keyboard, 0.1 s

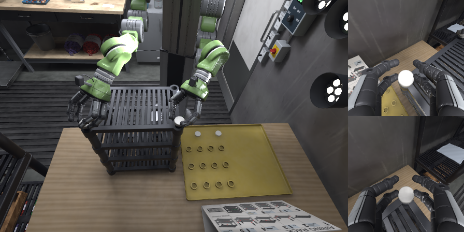R -271 487 341, -42 59 -69, -85 0 53, 28, tips 18 -22 146, 18 22 147, -18 23 147, -18 -23 147. L 49 487 364, -45 59 -67, -83 0 56, 28, tips 18 22 146, 18 -22 146, -18 -23 147, -18 23 147. Base. Camera 947, 5 79 61, 100 -7 0

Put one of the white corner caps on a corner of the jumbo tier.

R> a1 f3 s1 L> f4 s1 ring 0 -1 0
